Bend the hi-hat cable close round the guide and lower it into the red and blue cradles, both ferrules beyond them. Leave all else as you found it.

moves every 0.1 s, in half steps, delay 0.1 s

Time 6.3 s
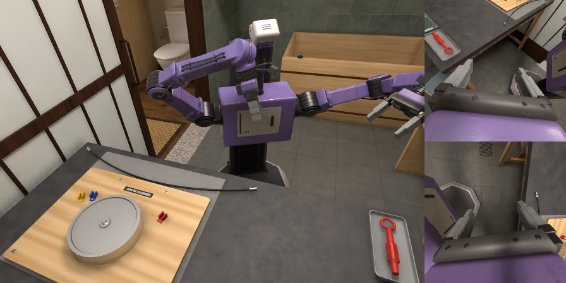C539 R524628441523594473481477404094e435609476 L615626407421556475473505596094e663638488

B535497416
B534497418
L499500501 B532497423
B530498428
B527498435
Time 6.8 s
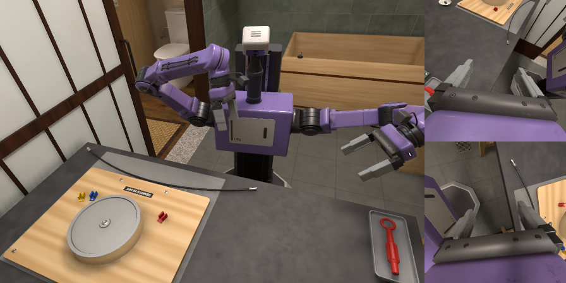C539 R499628431514594468454477414094e424609490 L576626372417556499502505600094e646638436

B524498441
B521499449
L501498501 B517499459
B513499468
R503500500 B509499477
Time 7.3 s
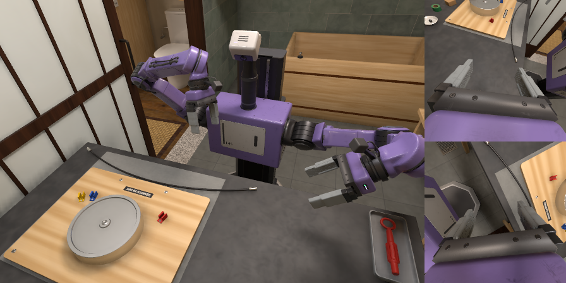C539 R482628428508594466439478424094e419609499 L547626357418556514520505598094e629638409

L503498503 B505499488
L504500501
hold
hold
hold
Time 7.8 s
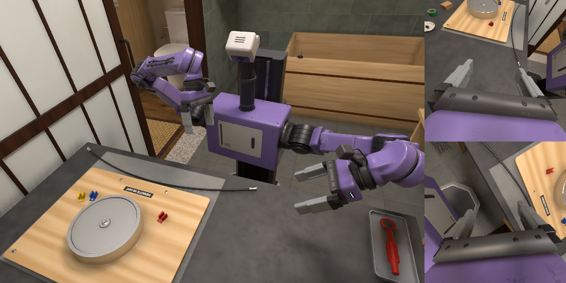C539 R479628428507594466437477426094e419609500 L543626355419556516522505597094e627638406

R463504504500500500460 L486506512498498493460 B500500500
R427508509500500500460 L473512527495494487460
R385514516500500500460 L458518543492492482461
R361518518500500500479 L448520550491490478500e500500500
R351520520 L446522553491490478500e497496500
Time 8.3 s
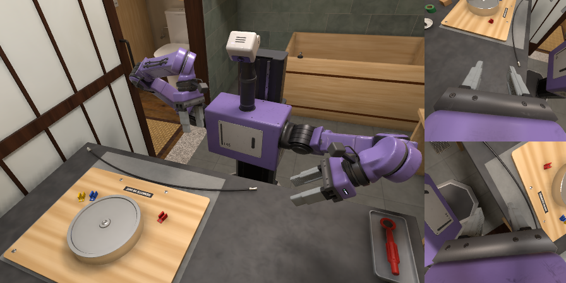C539 R471629428507594466437477426053e415612504 L540628358421560513521505598054e628638407

R352522519e448570556 L447524552492488476500
R352522519e452572549 L447526552491488478500
R355524519 L448526553492488476500
R355524519 L450526552491490478500e484480494
R359524517 L452526549492490476500e480478492
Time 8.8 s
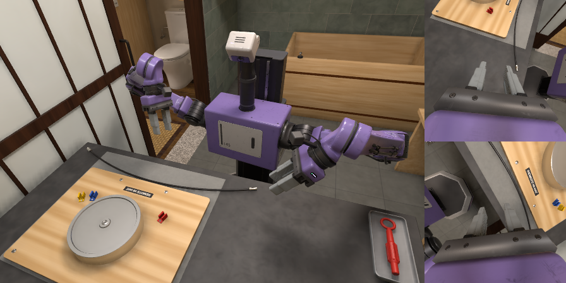C539 R440634432508594465437478425040e403628516 L528633369432573503514509599040e626635407

R362524517 L454528547491490478500
R365526517 L454528547491488478500
R368526517 L455528546491488478500
R372526515 L455528546492490476500
R375526515 L458528543492490476500
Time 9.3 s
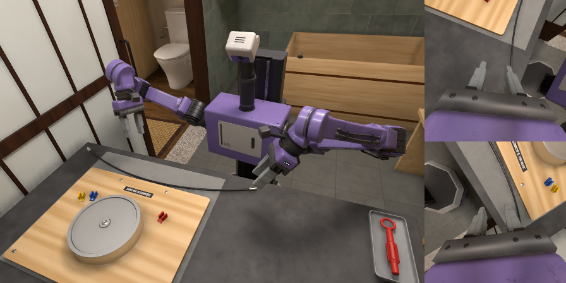C539 R414639436508594466437478425040e400637523 L519638378444583493508513599040e621628406

R377526515 L459530541492490476500
R380528515 L461530543491490478500
R383528515 L462530541491488478500
R386528515 L463530540491488478500
R392528514 L465530538491490478500
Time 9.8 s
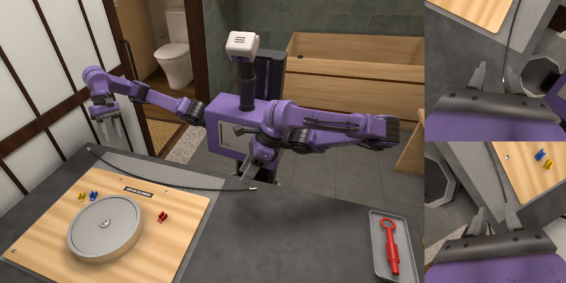C539 R393643438508594466437478425040e400640524 L512643385457589486504517598040e614621406

R403526511 L469528534492490479500
R418524509 L474524528494492480500e450468501
R442516507 L482516519e463482493
R466510504 L489510512498496493500e477496490
R485504502 Le490502491
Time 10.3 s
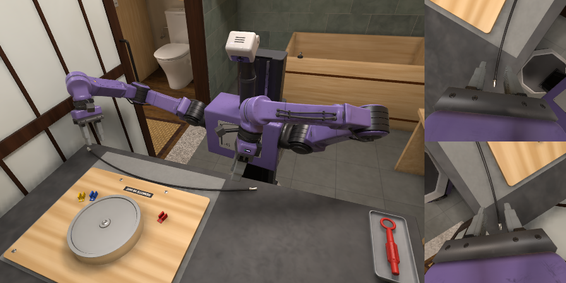C539 R374649440507594466437478425040e399642524 L506649392472594479500522597040e604613406

hold
hold
hold
hold
R498522493503500497500 L498524493503502500500
R497546486504498496490 L497546489506502500490
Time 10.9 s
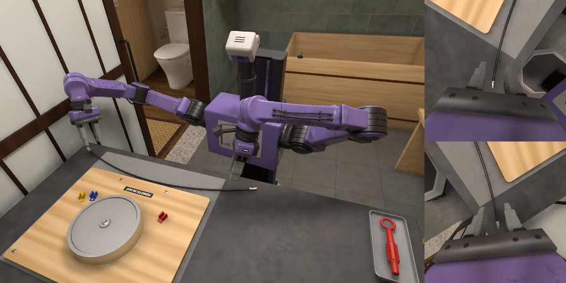C539 R372649440507594466437477426040e399642524 L505649392472594478499522597040e603614406

R495568485 L497570486
R497576486504498496486 L498576487506502500487
R498566493 L498566493
R500550497 L500550497
R500530500 L500532500
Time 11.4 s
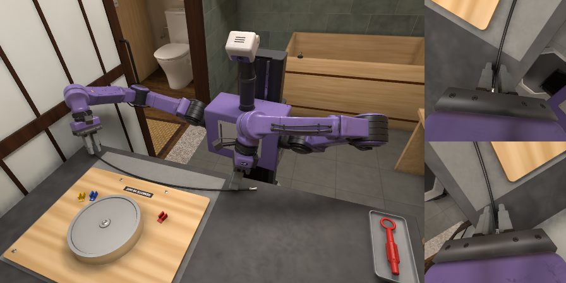C539 R372661438510594469437481424018e398646524 L505661390472594482501519598018e604618401

hold
R501506501
R500502500500500500482 L501504501500500500482
hold
hold
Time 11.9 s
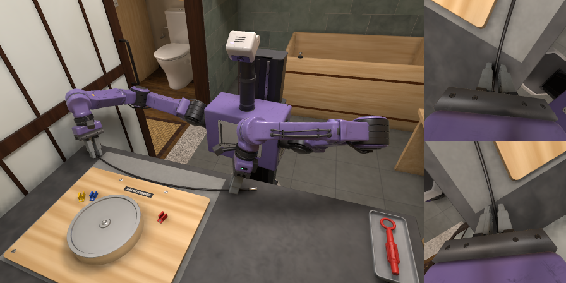C539 R372664438510594468437481424006e398647525 L505664390472594482501519598008e604619401

hold
R500498500 L500500500
R500484500497500500500 L500486500497500500500
R500466500493500502500 L500468500496500502500
R501440499490500502500 L500440500493498505500
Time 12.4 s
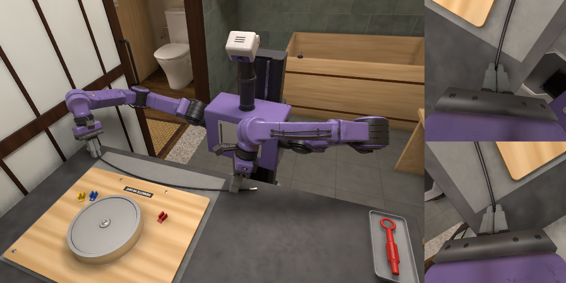C539 R372663438510594468437481424006e398647525 L505663390472594481501520598006e604618402

R504418498487502502500 L499418499490496507500
R502410491487508502500 L494410495490492507500
R501416484489512500500 L490416488490488507500
R498440485 L490442488
L493466490
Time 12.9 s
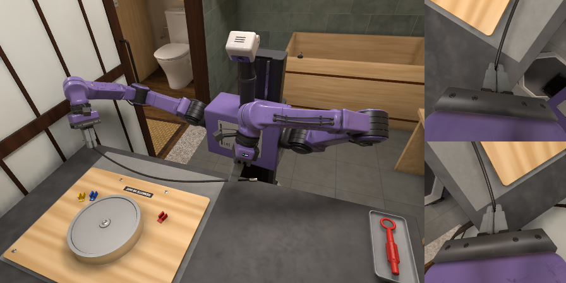C539 R372648437508592461435475429006e399641523 L504649389469592475496525597006e603614405

hold
R501496499499502501500
hold
hold
hold
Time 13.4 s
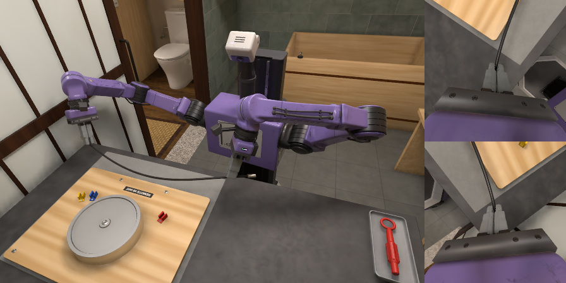C539 R372646436507591459433474430006e399640522 L503646388469591473494526596006e602613406

R497492473500512497500 L484492479501488501500
R494482445501524493500 L466482458502474504500
R492470408501536490500 L443470429505462507500
R494466386500544489500 L426466410506454508500
R500466373497548489500 L413466406506452511500
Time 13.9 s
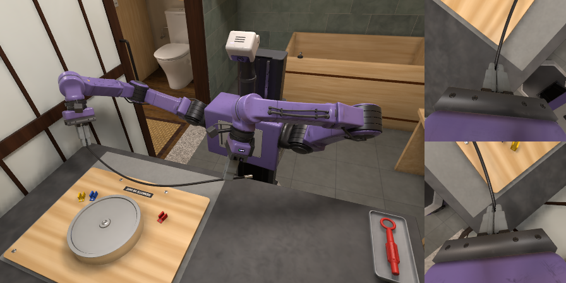C539 R371644430505591460426476437006e400636517 L499644383471591471484525596006e597611405

R506470370495550490500 L404470409503450511500
R515478372495550490500 L399478418502450513500
R522484379494550492500e524482403 L394486426502448513500
R534492387493552490500 L389494441502448513500
R542498395493552490500 L385500454499450513500
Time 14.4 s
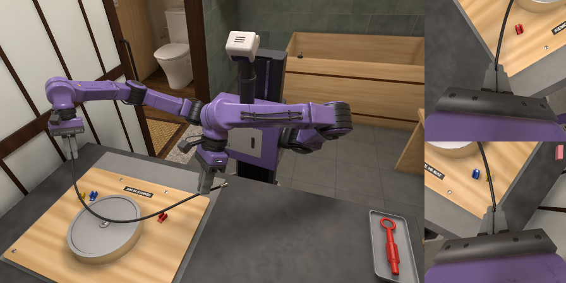C539 R373638403498591458407482467006e405627493 L479638365476591466449518584006e569608405

R553504410493550490500 L386504471499450513500
R558510425494546492500 L392510487499454513500
R554526447498540493500 L412526498502458507500
R544546464504534493500 L434546504506466503500
R536564487512522492500 L460564514513478498500
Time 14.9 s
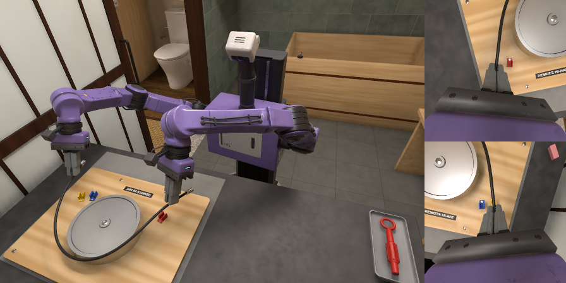C539 R383640388489590457401487499006e408626484 L459640360482590460424514564006e544614409

R533572506518512492500 L477572525520488496500
R535566527519504491500 L492568541521496495500
R536556541519500491500 L501556552520500496500
R530540541 L505540551514502497500
R521526533510498495500 L507524539510502498500
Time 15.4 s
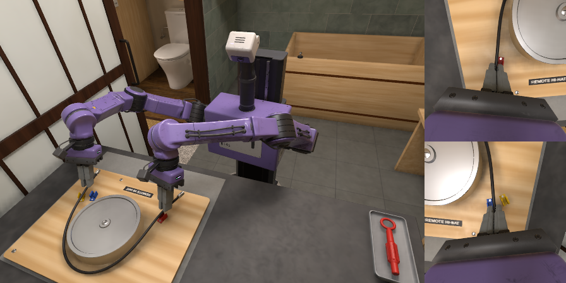C539 R389653390491594468400492505006e406629487 L455653366487594469420509559006e542617407

R514512521 L505514524
hold
hold
hold
hold
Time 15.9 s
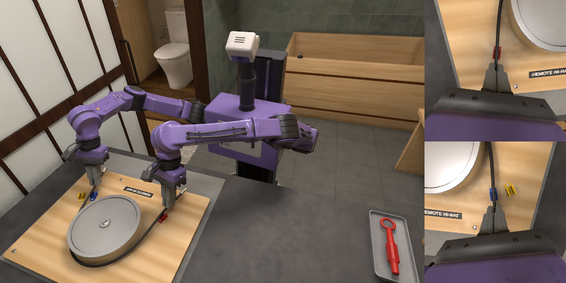C539 R391655394492595471400493504006e405629489 L456655370488595472420507560006e543617407

hold
R501504501 L502502504
R502510504 L502506507
R503518506 L503514508
R502522507 L502520507
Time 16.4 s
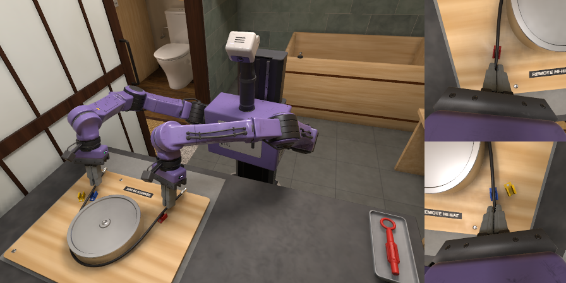C539 R391656394492595471400493504006e404630489 L456656371488595472420507560006e543617407

R502524504 L503524506
R502524504500498500500 L502522504
L502518504
L502510504
hold
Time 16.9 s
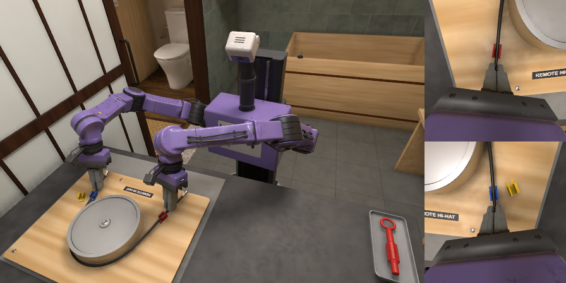C539 R391660394492595471400493503006e403631491 L456660371488595472420507560006e545617405

hold
hold
R502502504501500499524 L502500504501500499524
R502502504503502500500 L502502507
R502500507 L502500507
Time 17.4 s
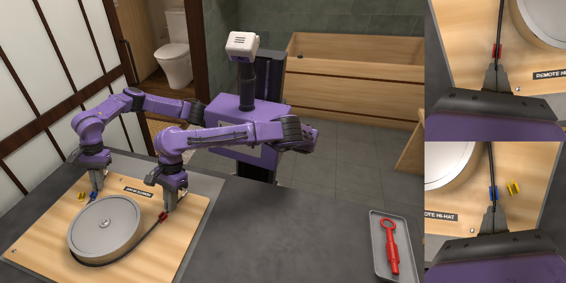C539 R391661394493595471400493503024e403632491 L456660371488595472420507560029e545617405

R502484504 L502486504
R502464507500500500540 L504464504500502500540
R499430516496498502540 L512428511497504500540
R495400528492494503534 L522400518493506502534
R488380546487488505500 L538382527487512505500
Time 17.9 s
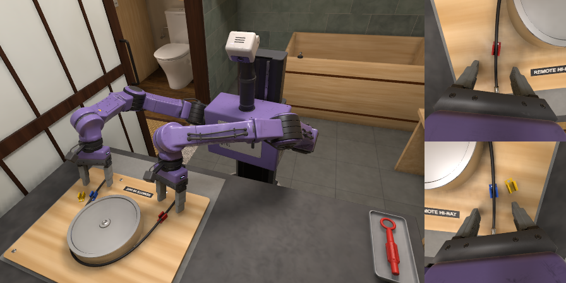C539 R391655396492595471400493503085e404628492 L457654373488595472421508561085e545614408

R481378556483482506500 L551378530483518506500
R477398558483480506500 L555398529483520506500e575446525
R478424548486482506500 L549422523486518506500
R484456532492488503500 L533456514492512503500
R491478516
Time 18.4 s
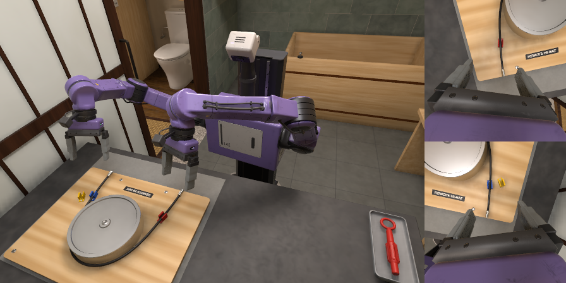C539 R388634406492591460401489493094e405625500 L466634378480591464428511568094e558605412

hold
hold
hold
hold
hold
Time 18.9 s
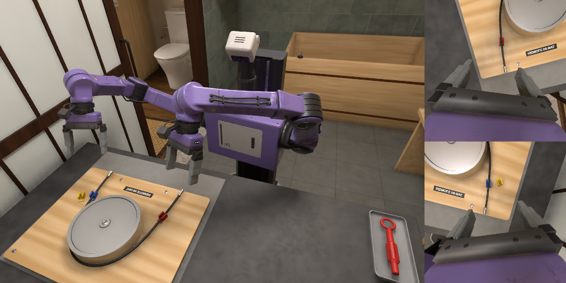C539 R387633407493591459401489492094e405625501 L468633378480591464429512570094e559605412

hold
hold
hold
hold
hold
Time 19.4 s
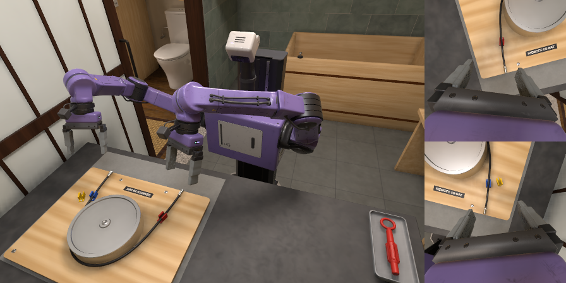C539 R387633407493591459401489492094e405625501 L468633378480591464429512569094e559605412

done
